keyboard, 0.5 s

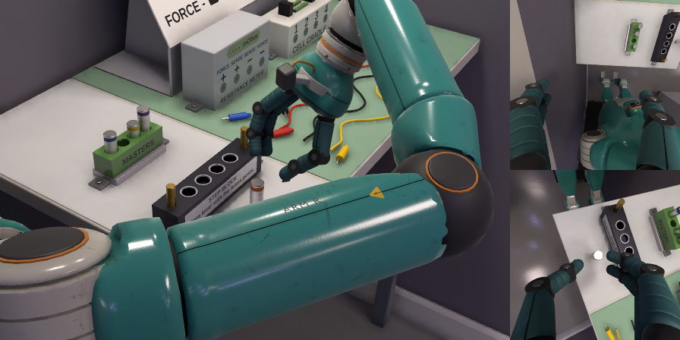R 42 505 721, -45 89 -12, -62 -21 75, 33, tips 0 -26 145, 12 24 146, -12 24 147. L -373 245 846, 0 100 0, 83 0 -55, 126, tips 0 75 145, 12 -74 147, -12 -74 147. Camera 612, 2 59 81, 100 -3 0

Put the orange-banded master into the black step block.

R> a14 f1 i9 q9 l16
